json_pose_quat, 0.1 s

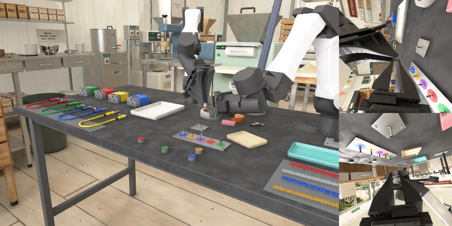R 350 -17 102, 26 76 -59, -95 32 1, 19. L 353 8 101, 4 -97 -23, 6 23 -97, 11. Camera 1031 463 308, -70 -66 -28, -69 73 1
{"right": {"position": [0.350, -0.017, 0.102], "rotation": [0.366, -0.518, 0.727, 0.265], "gripper": 0.019}, "left": {"position": [0.353, 0.008, 0.101], "rotation": [0.036, 0.013, 0.783, -0.621], "gripper": 0.011}}

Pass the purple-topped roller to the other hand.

{"right": {"position": [0.351, -0.017, 0.102], "rotation": [0.366, -0.518, 0.726, 0.265], "gripper": 0.039}, "left": {"gripper": 0.001}}
